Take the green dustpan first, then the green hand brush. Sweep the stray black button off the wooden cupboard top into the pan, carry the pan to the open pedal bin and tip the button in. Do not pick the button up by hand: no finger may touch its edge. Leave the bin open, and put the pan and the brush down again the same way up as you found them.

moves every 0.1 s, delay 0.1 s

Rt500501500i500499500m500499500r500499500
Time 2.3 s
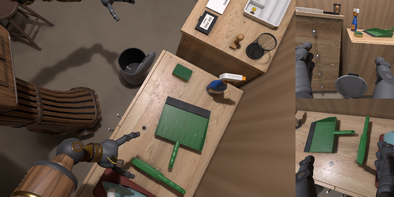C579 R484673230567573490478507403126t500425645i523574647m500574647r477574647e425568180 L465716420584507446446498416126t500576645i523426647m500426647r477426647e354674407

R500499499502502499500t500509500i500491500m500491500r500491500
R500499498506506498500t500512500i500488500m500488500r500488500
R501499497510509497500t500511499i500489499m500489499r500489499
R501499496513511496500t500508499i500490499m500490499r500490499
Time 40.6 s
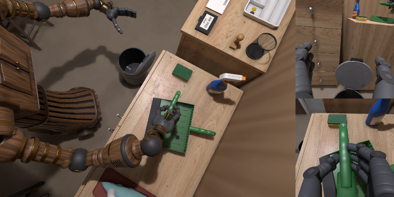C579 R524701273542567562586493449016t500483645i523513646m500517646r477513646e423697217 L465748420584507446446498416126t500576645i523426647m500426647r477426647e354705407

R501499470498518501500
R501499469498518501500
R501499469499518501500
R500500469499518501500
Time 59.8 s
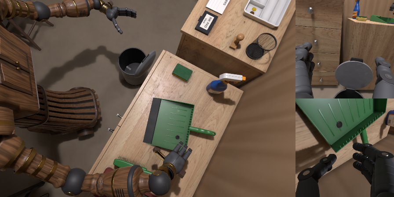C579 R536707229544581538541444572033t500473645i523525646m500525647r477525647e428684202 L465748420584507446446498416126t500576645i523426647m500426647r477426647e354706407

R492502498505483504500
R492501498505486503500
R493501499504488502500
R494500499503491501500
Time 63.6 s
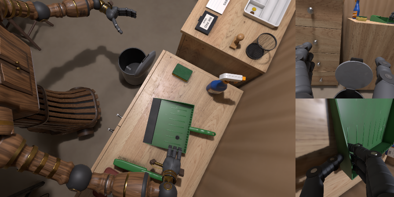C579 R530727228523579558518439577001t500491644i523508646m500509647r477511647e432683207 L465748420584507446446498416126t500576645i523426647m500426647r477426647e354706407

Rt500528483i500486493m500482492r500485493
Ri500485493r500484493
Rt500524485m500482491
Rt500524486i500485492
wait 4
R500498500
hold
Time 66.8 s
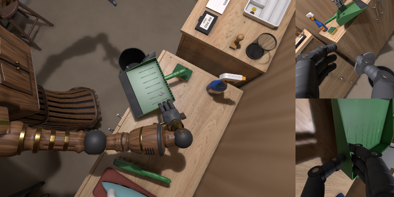C579 R518716288476574563466433566000t500494643i523509647m500509647r477511646e447679246 L459695419547541421423563487037t500530645i523476647m500476647r477476647e355687428

R483499550501489501500 L485489486513512495500t500497499i500501499m500501499r500501499
R482498550501490501500t500521489i500482490m500480490 L484492485513512495500t500491498i500502499m500502499r500502499
R482497550501491501500 L483496484513512495500t500500501i500496501m500496501r500496501
R482496549500491501500 L483498483513511495500t500501501i500497501m500497501r500497501
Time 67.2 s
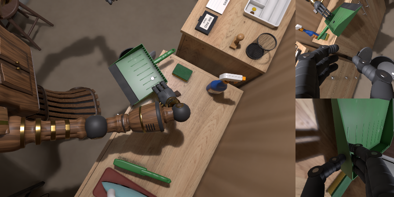C579 R510717310466574558456433559000t500493643i523509647m500509647r477511646e446678261 L453691413537554424429569514027t500523644i523479645m500479645r477479645e353686430

R481494549500492500500 L484499483511511496500
R481493549501493500500 L485500484510510496500
R481492548501494501500 L486501486509509496500
R480492546501495500500 L488501488508508497500
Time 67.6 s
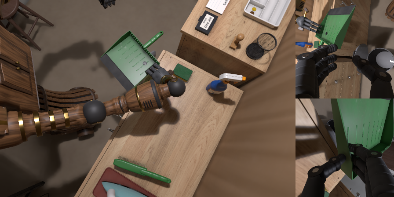C579 R503715329460574554450433555000t500493643i523509647m500509647r477511646e445676271 L446692406530563428436569534031t500525645i523477646m500477646r477477646e351686430

R480492543501496500500 L490501491507506498500
R482492539501497500500 L491500492505505498500
R485492534501497500500 L495499495503503499500
R486493529501497500500
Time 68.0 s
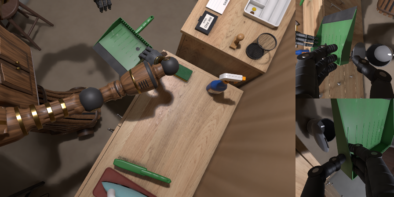C579 R494712350457574551445433551000t500493643i523509647m500509647r477511646e441672285 L441692402525570433444567548031t500525645i523476646m500476646r477476646e349686430

R488494523i500481489 L500499500
R490495518501499501500
R494496510
Rt500520490r500483491
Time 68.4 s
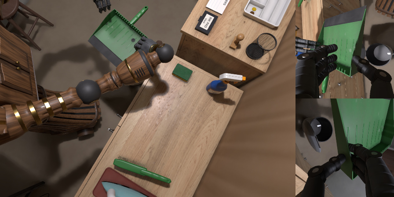C579 R489709360456574550444433549000t500493643i523508647m500509647r477511646e439670290 L441692402525570433444567549031t500525645i523476646m500476646r477476646e349686430

R499499499
hold
hold
hold
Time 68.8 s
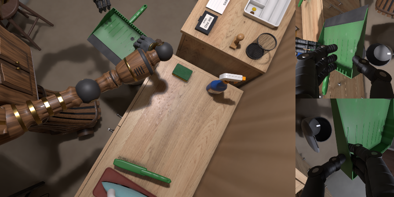C579 R489709360456574550444433549000t500493643i523508647m500509647r477511646e439670290 L442692402525570433444567549031t500525645i523476646m500476646r477476646e349686430

hold
hold
L499499499
R499500499
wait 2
R500498500
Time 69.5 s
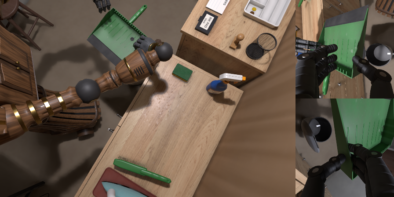C579 R489710360456574550444433549000t500493643i523508647m500509647r477511646e439671290 L441692402525570433444567549031t500525645i523476646m500476646r477476646e349686430

L501505501501501501500
L503515502503502503500
L504522502503502503500
L502525501
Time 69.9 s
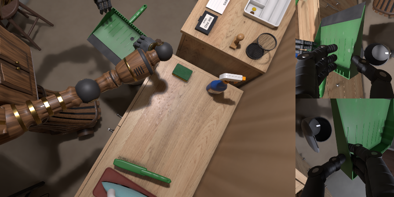C579 R489710360456574550444433549000t500493643i523508647m500509647r477511646e439670290 L442696402522572434443564551031t500525645i523476646m500476646r477476646e351688428

L500524501
Rt500519491i500481488m500480489 L499520500
L499513500
hold
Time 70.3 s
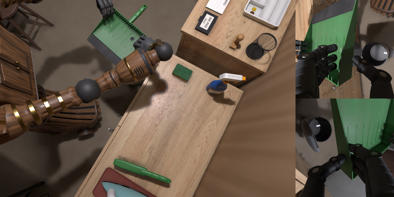C579 R489710360456574550444433549000t500493644i523508646m500509647r477511646e439670290 L443707403521573435443563552031t500525645i523476646m500476646r477476646e351693424

L500501499
hold
L499499500
Lt500496500i500505500m500505500r500505500
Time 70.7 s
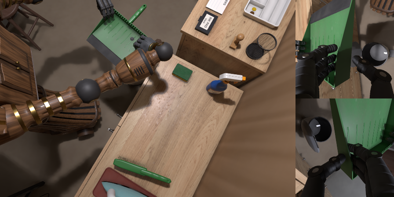C579 R489710360456574550444433549000t500493644i523508646m500509647r477511646e439670290 L443707403521573435443563552031t500525645i523476646m500476646r477476646e351693424

hold
Lt500496500i500505500m500505500r500505500
Lt500496500i500505500m500505500r500505500
Lt500496500i500501500m500505500r500505500
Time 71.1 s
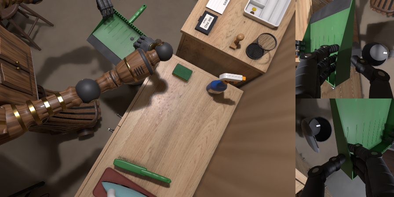C579 R489710360456574550444433549000t500493644i523508646m500509647r477511646e439670290 L443707403521573435443563552021t500521645i523481647m500482647r477482647e351693424

Lt500496500i500499500m500505500r500505500
Lt500496500m500505500r500505500
Lt500496500m500505500r500505500
Lt500496500m500505500r500505500
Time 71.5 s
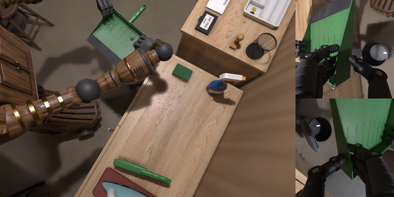C579 R489710360456574550444433549000t500493644i523508646m500509647r477511646e439670290 L443707403521573435443563552011t500516645i523480647m500488647r477488647e351693424

Lt500496500m500505500r500505500
Lt500496500m500500499r500505500
Lt500496500m500499499r500505500
Lt500496501
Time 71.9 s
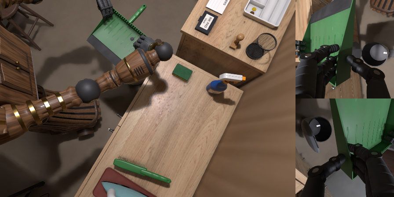C579 R489710360456574550444434549000t500493644i523508646m500509647r477511646e439670290 L443707403521573435443563552006t500512645i523480647m500488647r477494647e351693424

Lt500497499i500503499m500504499r500502499
Lt500487493i500509497m500511496r500507496
Lt500477486i500515495m500516493r500513493
Lt500475484i500516494m500517492r500514492
L500499499500500500500i500516494m500518492r500514493
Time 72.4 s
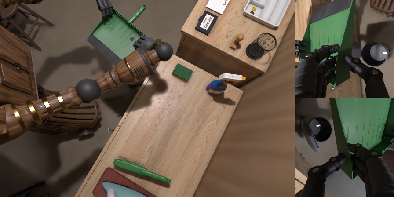C579 R489710360456574550444433549000t500493644i523508646m500509647r477511646e439670290 L442707403521573435442563552001t500508643i523482646m500490646r477496646e351693424

Lt500478487
Lr500515493
Li500516494r500515492
hold
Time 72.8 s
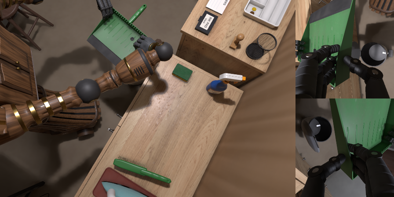C579 R489710360456575550443434549000t500493644i523508646m500509647r477511646e439671290 L443707403521574436442562552000t500507642i523483646m500490647r477496646e351693423

R499500500500500501500t500514494i500485492m500484492r500486493
Rt500505498i500495498m500495498r500495498
Rt500499500i500501500m500501500r500501500 L500499500
Rt500498500i500502500m500502500r500502500
Rt500497500i500503499m500503499r500503499
Rt500496500i500504499m500504499r500504499
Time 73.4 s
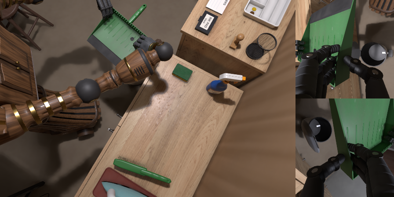C579 R489710360456574550444433549002t500491644i523510647m500511648r477513647e439670290 L443707403521574436442562552000t500507642i523483647m500490647r477496646e351693423

Rt500485501i500513500m500513499r500512500 Lt500480489m500518491
Rt500481501m500512500
Rt500485500r500506500
Rt500494500m500503500
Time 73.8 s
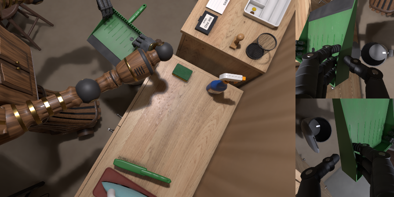C579 R489710360455574550444433549030t500475645i523522646m500523647r477524646e439670290 L443707403521574436442562553000t500507642i523485646m500491647r477496646e351693423

hold
hold
hold
R499504499e500505500 L499503500e499504501
R499512499e500513500 L499511500e499512501
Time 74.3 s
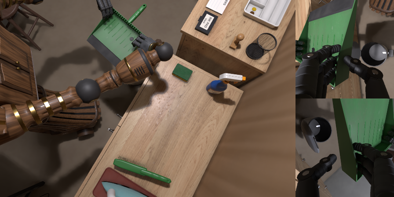C579 R489710360455574550444433549032t500474645i523524647m500524647r477524646e439671290 L442708403521574436442562553000t500507642i523485646m500491647r477496646e351694423

R500520500e500519500 L500519500e499519500
R500525500e500521500 L501524500e498522499
R500523500e500520500 L500523500e498521500
R500521500e500520500 L499521499e498520500
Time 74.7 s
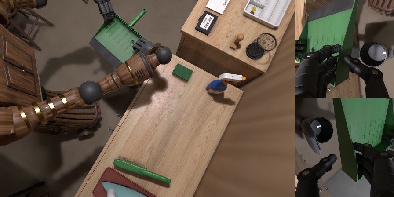C579 R489719360455574550444433549032t500474645i523524647m500524647r477524646e439677290 L443717403521574435442562552000t500507642i523485646m500491647r477496646e351700423

R500519500e500520500 L499518499e499520501
R499519500e500521500 L500518500e499520501
R500516500e500521500 L500516500e500518502
R500510500e500516501 L500509500t500481490m500518490r500516491e500514503
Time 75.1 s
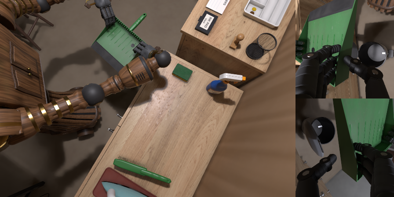C579 R489728360455574550444433549032t500474645i523524647m500524647r477524646e439686290 L443726403521574436442562552000t500507642i523485646m500491647r477496646e351710423

hold
hold
hold
R499500499
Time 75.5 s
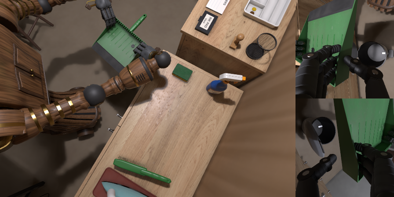C579 R489730360455574550444433549032t500474645i523524647m500524647r477524646e439690290 L442727403521574436442562553000t500507642i523485646m500491646r477496646e351713424

hold
R500494500
R499482500
R499472499
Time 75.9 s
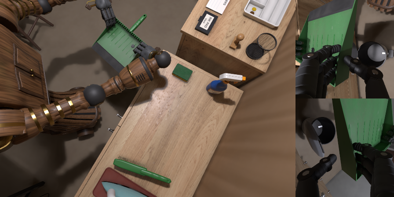C579 R489726360455574550444433549032t500474645i523524647m500524647r477524646e439690290 L443727403521574435442562552000t500507642i523485646m500491646r477496646e351713423

R500469498501501500500
R504474495503505500500 L497497505499499499500
R507484488505510501500 L493494515
R509489480506514501500 L489495526500498498500
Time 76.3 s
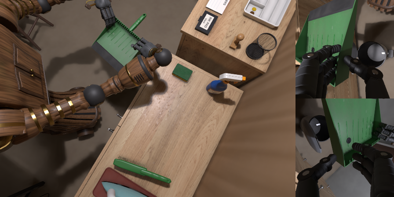C579 R491716357459572556448431551032t500474645i523524647m500524647r477524646e439693288 L441726406521573436442563552000t500507642i523485646m500491646r477496646e349711426

R510489473506516501500 L488500534500497497500
R509487466506517501500 L491510537500496497500t500482491i500513494m500518490
R507486459506517501500 L496523538501496497500
R504484455505516501500 L500533536502496497500
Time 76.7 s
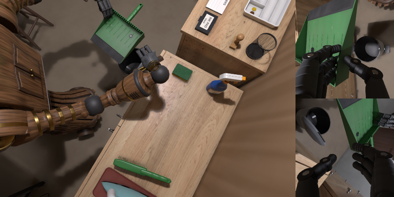C579 R494711346473567569461427555032t500474645i523524647m500524647r477524646e436703281 L438729419527574438441564550000t500507642i523485646m500491646r477496646e342704433

R502482452503515501500 L503537534502497498500
R499481451502515501500 L503539532502497498500
R496481452502514501500 L504540531502496497500
R494481452501513501500 L504541529503496497500
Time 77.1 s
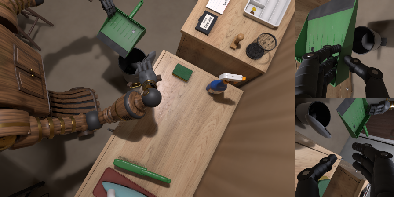C579 R495703325490564577475424560032t500474645i523524647m500524647r477524646e433713264 L439746434532575442441564549000t500507642i523485646m500491646r477496646e343706431

R493480452500513501500 L504542527504496497500
R492480452500514501500 L504543525505496496500
R490480452500514501500 L505544523505496496500
R488480453499514501500 L505545521506496496500
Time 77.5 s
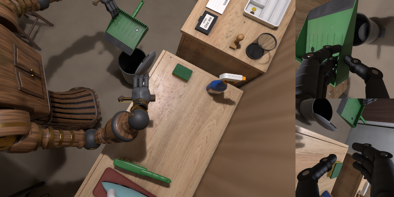C579 R493694304506563577489424564032t500474645i523524647m500524647r477524646e431717242 L441766446538577448441563550000t500507642i523486646m500491646r477496646e349710427

R487481454498514500500 L504545520506496495500
R486482457498513500500 L503544517508496494500
R486483462498513501500 L502541512512496492500
R487484467498512501500 L500534504514496491500
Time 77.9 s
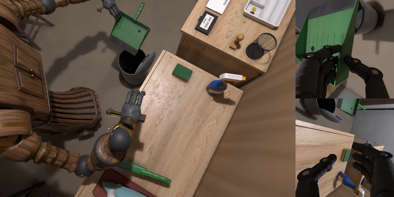C579 R487686284522566572504426567032t500474645i523524647m500524647r477524646e427712212 L443786455546579459442562553000t500507642i523486646m500491646r477496646e356713423

R488486471497511500500 L497523496515497491500t500482492m500519490r500517490
R489488476497509500500 L495513491516498490500
R491489481498507501500 L494507487516498490500
R494492487499505501500 L494503485515498490500
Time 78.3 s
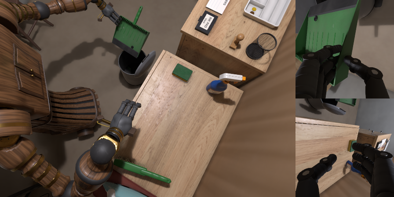C579 R482680271533569564516429568032t500474645i523524647m500524647r477524646e419694184 L441796453558579482448553567000t500507643i523487645m500491646r477495647e341720417

L493500484515498491500i500511495r500519489
R500500499500501500500 L492498484515497491500
L491496483515497492500
L491496482514496493500
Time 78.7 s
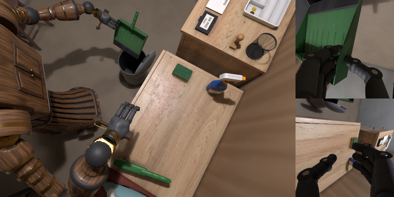C579 R482679270535570563518429568032t500474645i523524647m500524647r477524646e418691181 L438795447567574503451541577000t500507643i523487645m500491646r477495647e325723411

L491496483512496493500
L492497485511496494500t500483492i500509496r500521488
L493498487510496495500
L495498489509496496500
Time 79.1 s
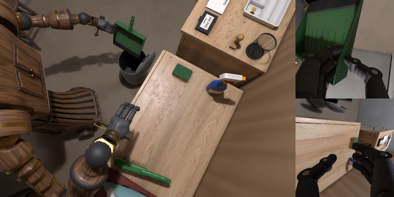C579 R482679270535570563518429568032t500474645i523524647m500524647r477524646e418691181 L435794441571567519449532580000t500507643i523488645m500492646r477494647e318724405

L495498490507496497500
L496499492505498497500
hold
Li500508497r500522487
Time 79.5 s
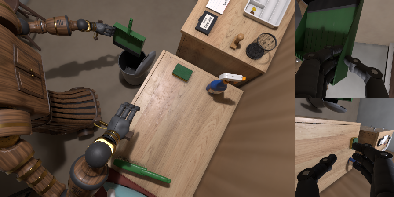C579 R482679270535570563518429568032t500474645i523524647m500524647r477524646e418691181 L433794437573563528447526581000t500507643i523488645m500492646r477494647e314727398

hold
hold
L500495506496501500500
L501491512492503502500
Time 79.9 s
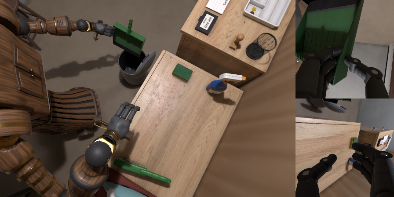C579 R482679270535569563518429568032t500474645i523524647m500524647r477524646e418691181 L433794438573564526447527580000t500507643i523488645m500492646r477494647e314726399

L502488516489504503500
L502486518487505503500
L502484519485504504500i500507497m500519489r500523486
L502485519483503506500
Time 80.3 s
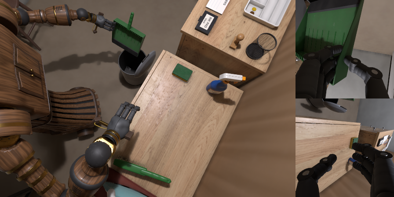C579 R482679270535570563518429568032t500474645i523524647m500524647r477524646e418691181 L434788446569572510450538577000t500507643i523488645m500492646r477494647e317719413

L502487519483501506500
L502488518483500506500
L502488516483500507500
L502486515483499507500
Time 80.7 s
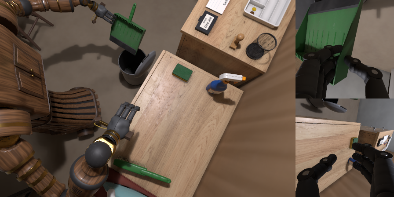C579 R482679270535570563518429568032t500474645i523524647m500524647r477524646e418691181 L434784453561579490445551567000t500507643i523488645m500492646r477495647e325713423

L502482510483499507500
L504475505483500508500
L506464496484501508500
L507456488486501507500
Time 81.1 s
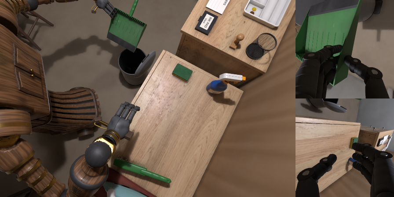C579 R482679270535570563518429568032t500474645i523524647m500524647r477524646e418691181 L436775456552581473439558554000t500507643i523487646m500492646r477495647e333710427

R499499499 L507453482489502506500
L507453478490502505500
L508453477491502504500
L509455476491503504500
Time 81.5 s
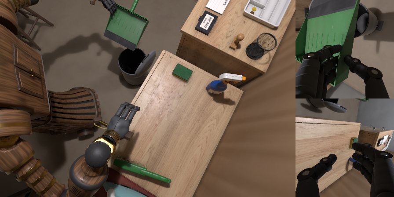C579 R482679270535570563518429568032t500474645i523524647m500524647r477524646e418691181 L439755447544580459434560546000t500507643i523486646m500492646r477496646e336705432

L511457473492503503500
L512459469493503503500
L514462466493503503500t500484492i500511495r500520487
L517466463494503502500
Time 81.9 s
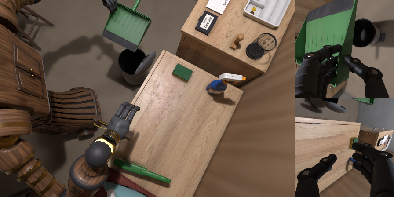C579 R482679270535570563518429568032t500474645i523524647m500524647r477524646e418691181 L443737434537578449432560543000t500507643i523485646m500492646r477497646e342703433

L519471461495503502500
L520474460496503501500
L520475460497503501500
L519476462497503501500
